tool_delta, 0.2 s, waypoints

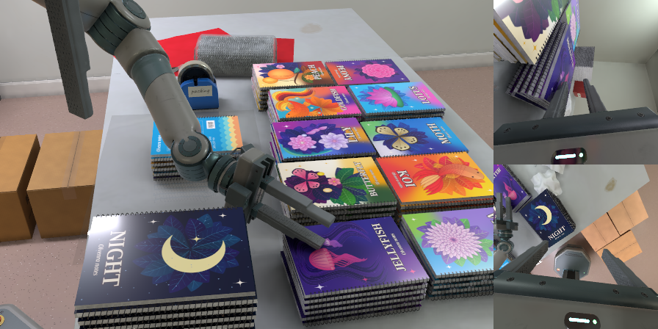R -196 224 366, 0 100 0, -59 0 -81, 128. L 119 559 620, 83 19 -53, 26 -97 5, 36. Camera 667, 0 57 82, 100 0 0

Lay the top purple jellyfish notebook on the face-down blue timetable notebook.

R500500500500500500500 L502493502500500500500
